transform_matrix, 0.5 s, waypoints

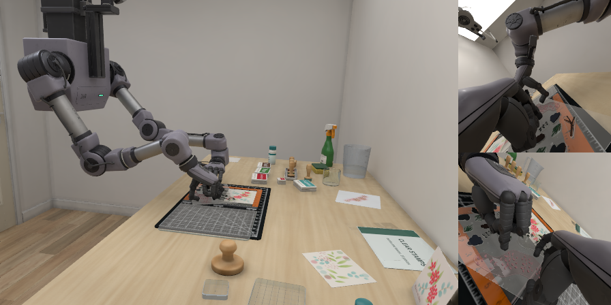R 585 -181 13, 0 0 -100, 96 29 0, 27, tips 15 17 108, 24 75 109, 5 44 74, -11 40 66, -27 38 60. L 570 -108 23, 0 -62 -78, 0 78 -62, 0, tips 21 -44 81, 20 -47 125, 5 -44 75, -11 -40 66, -27 -38 60. Base. Camera 794 -1192 400, -13 97 -20, 99 14 3
right matrix: -0.289 0.957 0.000 0.585 0.957 0.289 -0.004 -0.181 -0.004 -0.001 -1.000 0.013; gripper: 0.027; thumb: 0.015 0.017 0.108; index: 0.024 0.075 0.109; middle: 0.005 0.044 0.074; ring: -0.011 0.040 0.066; little: -0.027 0.038 0.060
left matrix: -1.000 0.002 0.004 0.570 -0.001 0.783 -0.621 -0.108 -0.004 -0.621 -0.783 0.023; gripper: 0.000; thumb: 0.021 -0.044 0.081; index: 0.020 -0.047 0.125; middle: 0.005 -0.044 0.075; ring: -0.011 -0.040 0.066; little: -0.027 -0.038 0.060
base: 0.000 0.000 0.000

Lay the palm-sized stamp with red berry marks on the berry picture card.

right matrix: -0.289 0.957 0.000 0.584 0.957 0.289 -0.004 -0.181 -0.004 -0.001 -1.000 0.010; index: 0.024 0.076 0.109; middle: 0.005 0.044 0.075
left matrix: -1.000 -0.001 0.004 0.568 -0.004 0.787 -0.617 -0.108 -0.003 -0.617 -0.787 0.012; thumb: 0.022 -0.043 0.080; index: 0.020 -0.048 0.126
